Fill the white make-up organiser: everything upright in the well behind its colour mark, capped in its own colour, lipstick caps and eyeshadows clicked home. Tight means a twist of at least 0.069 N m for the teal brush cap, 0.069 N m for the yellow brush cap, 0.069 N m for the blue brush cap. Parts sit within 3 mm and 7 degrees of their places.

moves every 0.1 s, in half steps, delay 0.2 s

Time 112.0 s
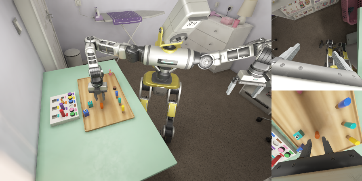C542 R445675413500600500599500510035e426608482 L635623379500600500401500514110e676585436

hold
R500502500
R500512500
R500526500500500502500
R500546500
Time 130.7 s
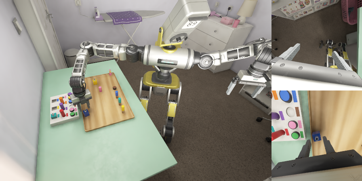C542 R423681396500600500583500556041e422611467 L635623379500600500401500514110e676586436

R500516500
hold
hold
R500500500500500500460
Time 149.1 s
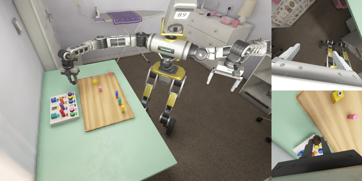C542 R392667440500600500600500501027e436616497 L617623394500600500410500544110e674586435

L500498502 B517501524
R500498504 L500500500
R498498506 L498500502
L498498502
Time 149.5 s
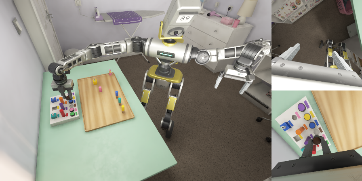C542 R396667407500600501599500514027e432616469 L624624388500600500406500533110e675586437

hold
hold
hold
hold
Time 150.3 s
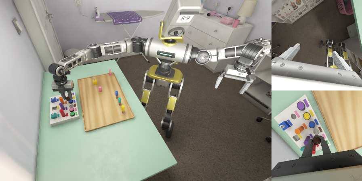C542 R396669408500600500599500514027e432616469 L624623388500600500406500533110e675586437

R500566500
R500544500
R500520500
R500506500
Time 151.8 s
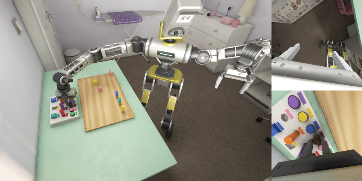C542 R395683408500600500599500514027e433622470 L624623388500600500406500533110e675586437

R500502502
R500504502
R500504502
R500504502
R500508500
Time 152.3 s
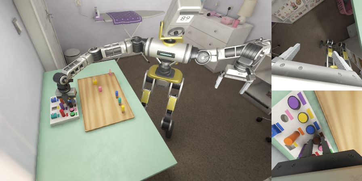C542 R395684409500600500599500514027e433622470 L624623388500600500406500533110e675586437

R500512500
R500510500
hold
hold
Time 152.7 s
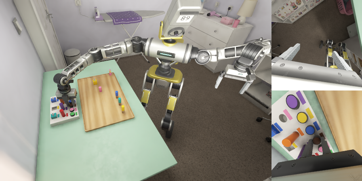C542 R395686409500600500599500514027e433623470 L624623388500600500406500533110e675586437

R500512502
R500524502
R500536502
R500548502
R500548504
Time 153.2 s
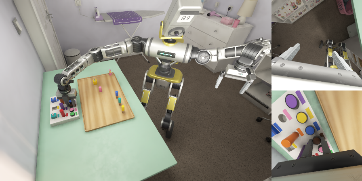C542 R395686408499600499599501514027e433623470 L625623389500600500406500533110e675586437

R500548504
hold
hold
R500520504
R500500504
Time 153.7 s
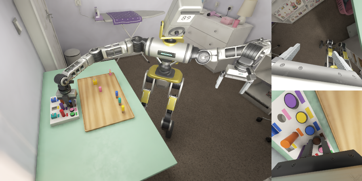C542 R395687408499600498599501513027e433624469 L625624389500600500406500533110e675586437

R500496504
hold
R500494502
hold
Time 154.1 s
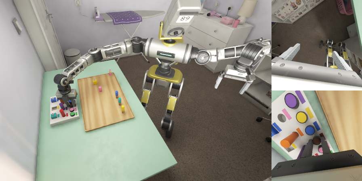C542 R395687408500600499599500514027e433623470 L624624388500600500406500533110e675586437

R500494502500500498510
hold
hold
R502502500502500500500
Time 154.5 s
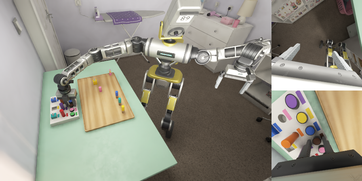C542 R395686409500600499599500514037e433623470 L624623388500600500406500533110e675586437

hold
R500500500
hold
hold
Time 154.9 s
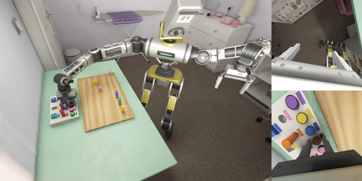C542 R395686409500600500599500514037e433623470 L624623388500600500406500533110e675586437

hold
R502484500
R508466502
R529448512
R555442523
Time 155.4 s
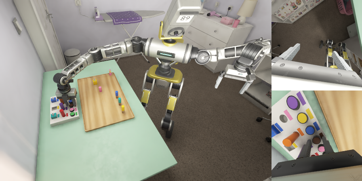C542 R396684409500600500599500514037e433622470 L624623388500600500406500533110e675586437

R576448533
R592464540500500500497
R602480542
R604492542
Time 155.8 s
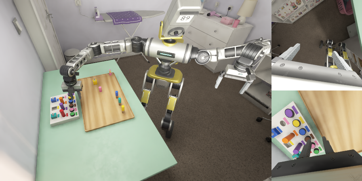C542 R408673414499600500599501514037e430618481 L624623388500600500406500533110e675586437

R604498542
R605500544
R605502544
R606502542
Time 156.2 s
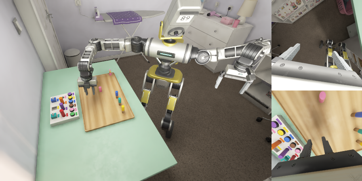C542 R430671423499600500599501514034e429617494 L624623388500600500406500533110e675586437

R606500542
R606502542
R600504540
R590510536
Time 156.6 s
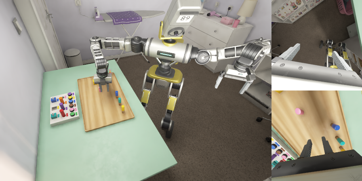C542 R453670432499600500599501514034e429616500 L624623388500600500406500533110e675586437

R561520526
R529526512
R510520505
R504508500
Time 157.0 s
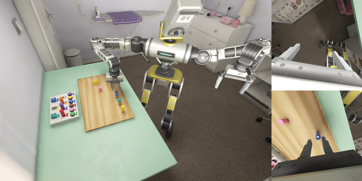C542 R468673438500600500599501514034e429617499 L624623388500600500406500533110e675586437

hold
hold
R498508500
R498516500
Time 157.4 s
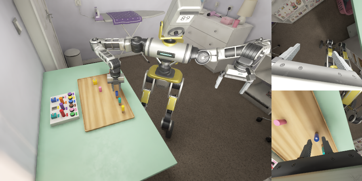C542 R469675438500600500599500514034e429618498 L624623388500600500406500533110e675586437

R500526500
R500534500
R500530500
R500520500
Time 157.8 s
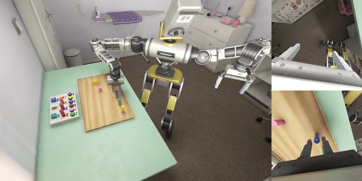C542 R469679438500600500599500514034e429618498 L624623388500600500406500533110e675586437

R500510500e500494496
R500504500
hold
R500500500500500500466
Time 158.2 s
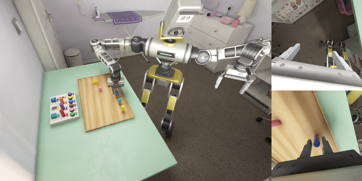C542 R469683438500600500599500514034e429619498 L624623388500600500406500533110e675586437

hold
hold
hold
hold
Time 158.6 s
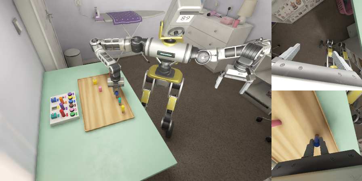C542 R469683438500600500599500514018e429618498 L624623388500600500406500533110e675586437

hold
R500484500
R500464500
R494440502500492500500
R486424503500482500500
R464426506500474500500
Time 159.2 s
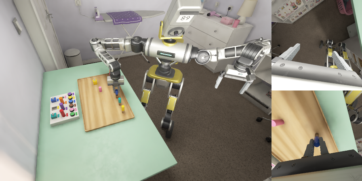C542 R469678438500600500599500514018e429618498 L624623388500600500406500533110e675586437

R441440510500466500500
R425456513500462500500
R417468513500462500500
R413480513502462500500
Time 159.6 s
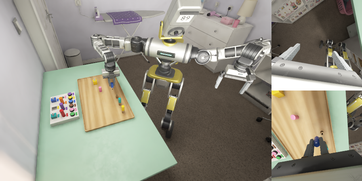C542 R460663440500600499594500535018e430613505 L624623388500600500406500533110e675586437

R413488515500460500500
R411494515500460500500
R411498515500462502500
R411500515500462502500
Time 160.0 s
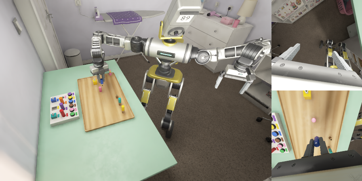C542 R441659443501600500580499560018e432611514 L624623388500600500406500533110e675586437

R411500515500460502500
R411500515500460500500
R411502515500460500500
R411502515500460502500
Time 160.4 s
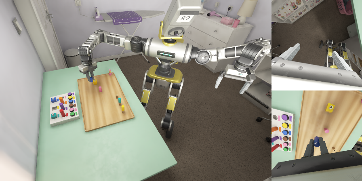C542 R422659447501600500560500580018e433610518 L624623388500600500406500533110e675586437

R411500515500462502500
R411500515500462502500
R413500513500460502500
R415500513500462502500
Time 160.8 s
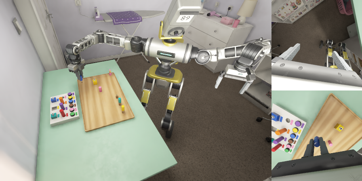C542 R403659450501600500535500594018e433610516 L624623388500600500406500533110e675586437

R423500513500466500500
R441500510500474500500
R462500506500482502500
R480500503
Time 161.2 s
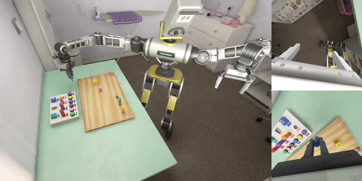C542 R385659453501600500510500600018e431612510 L624623388500600500406500533110e675586437

hold
R500500498500498500500
hold
R500500500500500500500
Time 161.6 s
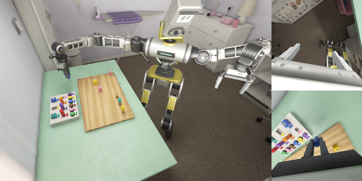C542 R382659454500600500504500600018e430613507 L624623388500600500406500533110e675586437

hold
B509500502
B524500506
R500502496 B539500510
B546501512
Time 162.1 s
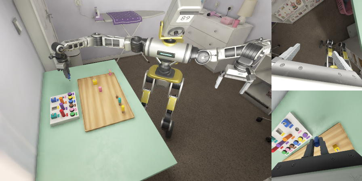C542 R381659453500600499504501600018e430613506 L624623388500600500406500533110e675586436

B544501511
B532500508
B515500504
hold
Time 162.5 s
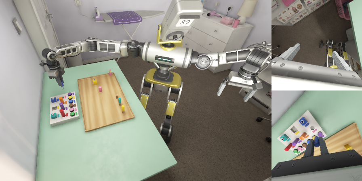C542 R377660430500600500500500600018e424613485 L622624373500600500405500530110e671586423

hold
hold
hold
hold
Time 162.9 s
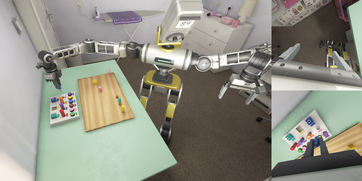C542 R376659425500600500500500600018e422612480 L621623370500600500404500529110e670585420

hold
R500488500
R496476498
R475468490500496500500
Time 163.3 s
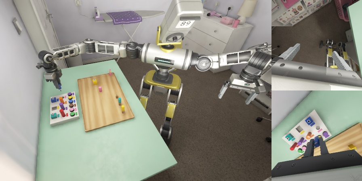C542 R376659425500600500500500600018e423613480 L621623370500600500404500529110e670586420

R451472481500494500500
R439500476500492500500
R439528474500492502500
R453552481502492502500
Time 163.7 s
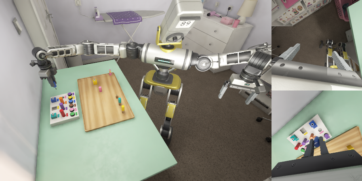C542 R369654423501600499497501600018e422613473 L621623370500600500404500529110e670586420

R473566490502492502500
R486558497
R496540500
R500520500
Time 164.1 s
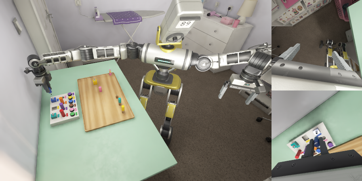C542 R361665420500600501491500600018e422615457 L621623370500600500404500529110e670586420

hold
hold
hold
hold
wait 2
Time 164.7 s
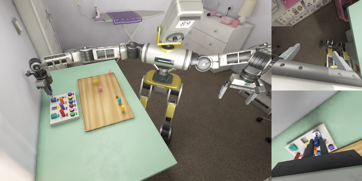C542 R361669420500600500491500600018e423617457 L621623370500600500404500529110e670586420

R500502500
R500506498
R500516498
R500524500
R500530500
R500534500
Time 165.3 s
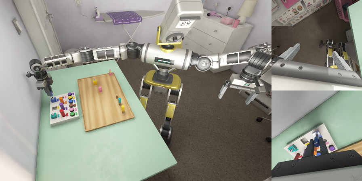C542 R361671419500600500491500600018e423617457 L621623370500600500404500529110e670586420

R500530500
R500522500
R500512500
hold
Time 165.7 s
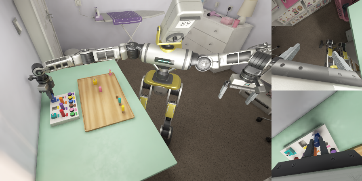C542 R361677420500600500491500600018e423620456 L621623370500600500404500529110e670586420

hold
R500504500500500500508
hold
R500504500500508500500
R500504500500544500500
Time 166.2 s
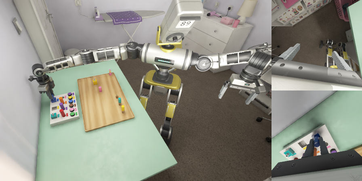C542 R361678420500600500491500600018e423620457 L621624370500600500404500529110e670586420

R500504500500586500500
R500504500500606500500
R500504498500610500500
R500502498500612500500
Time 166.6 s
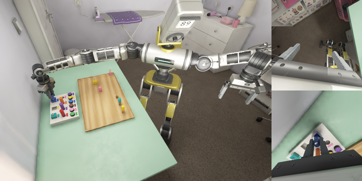C542 R361678420500600500523500597019e423620457 L621623370500600500404500529110e670586420

R498502498500612500500
R498502498498612500500
R500502498498612500500
R500502498500610500500
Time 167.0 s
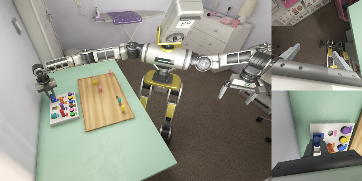C542 R361678420500600500586500551019e423620456 L621623370500600500404500529110e670586420

R500502498500602500500
R498502498500566500500
hold
hold
